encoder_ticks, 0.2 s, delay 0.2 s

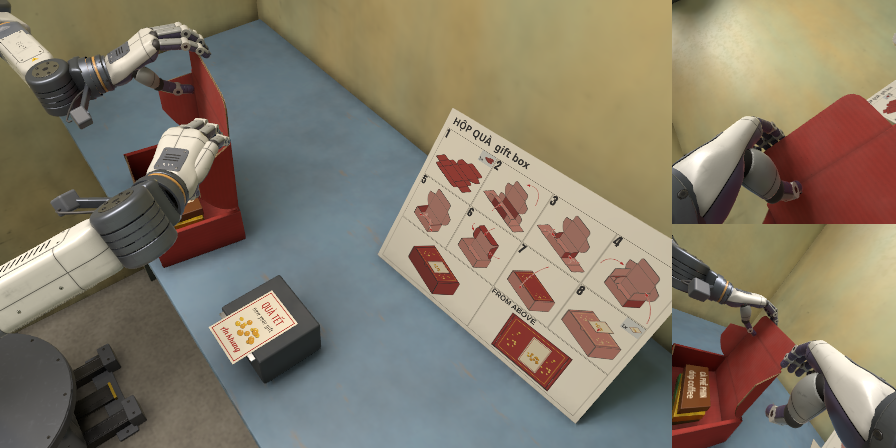R joints 55 23 -30 62 101 -64 -62, 703 -101 1056, 21 55 -81, 30 75 59, 60, tips 15 9 124, 21 84 125, 4 84 125, -12 84 122, -28 87 109. L joints 56 30 -72 96 -34 -70 89, 715 125 1075, 84 13 -52, -51 -8 -86, 60, tips 15 -9 125, 21 -84 126, 4 -84 125, -12 -85 122, -27 -87 109. Torso joints 748. Camera 781 -718 1604, 14 64 -76, 98 -22 -1
2672,2315,1703,2750,3195,1322,1342,60,15,9,124,21,84,125,4,84,125,-12,84,122,-28,87,109,2681,2387,1231,3145,1656,1253,3061,60,15,-9,125,21,-84,126,4,-84,125,-12,-85,122,-27,-87,109,748

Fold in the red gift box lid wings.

2676,2311,1702,2741,3196,1320,1339,60,15,10,124,20,84,125,4,84,125,-12,85,122,-28,87,109,2605,2374,1159,3107,1350,1179,3230,60,15,-9,125,21,-84,126,4,-85,125,-12,-85,122,-27,-86,109,747
